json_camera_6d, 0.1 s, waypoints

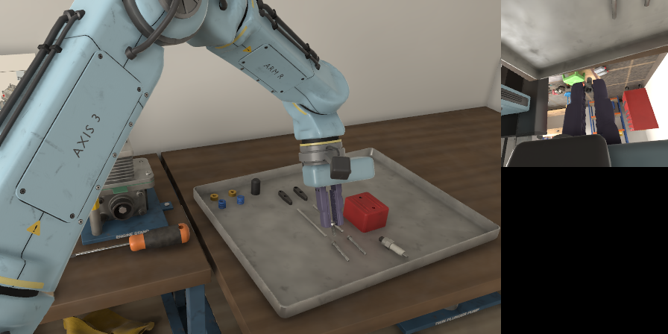R 121 79 711, 12 99 7, 94 -14 30, 9. Base. Camera 507, 3 -88 -48
{"arm": {"position": [0.121, 0.079, 0.711], "rotation": [-0.311, -0.029, 0.950, 0.942, -0.138, 0.304], "gripper": 0.009}, "base": [0.000, 0.000, 0.000]}

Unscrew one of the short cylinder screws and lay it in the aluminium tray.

{"arm": {"position": [0.168, 0.123, 0.729], "rotation": [-0.347, 0.007, 0.938, 0.924, -0.167, 0.343], "gripper": 0.000}, "base": [0.000, 0.000, -0.001]}
